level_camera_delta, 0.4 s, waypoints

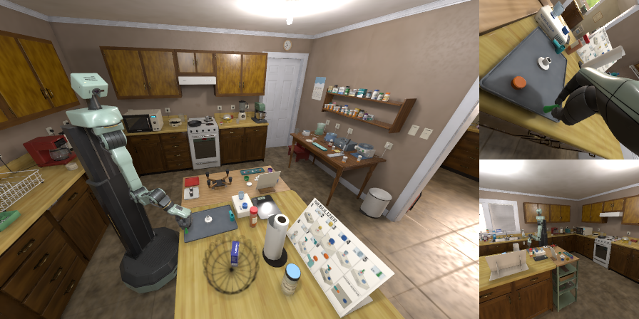R -326 850 657, 6 96 -29, 99 -3 11, 0, tips 20 44 148, 22 71 149, 8 53 85, -13 48 76. Base. Camera 1822, 1 49 87, 100 -1 0

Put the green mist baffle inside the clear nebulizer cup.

R550455537500493500501t501511497i502490497m500500493r500501495
